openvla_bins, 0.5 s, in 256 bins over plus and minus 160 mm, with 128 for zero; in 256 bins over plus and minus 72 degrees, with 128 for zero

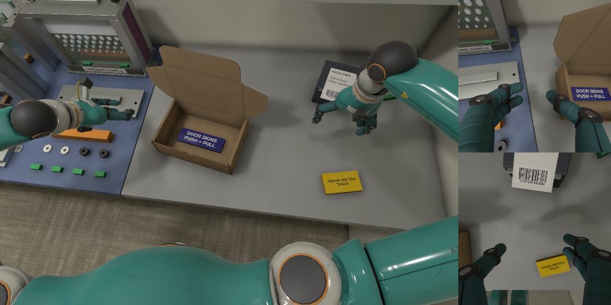R 273 -73 676, 1 32 95, 98 19 -8, 91, tips 0 -55 146, 12 53 147, -12 54 147. L -290 -115 734, 35 -22 91, 92 29 -28, 36, tips 0 27 145, 12 -26 147, -12 -26 146. Base. Camera 1505, -8 -42 -90

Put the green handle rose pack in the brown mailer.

219 98 151 140 121 101 186 128 128 128 128 128 128 128 128 128 128 128 128 128 128 128 73 128 128 128 128 128 128 128 128 128 128 128 128
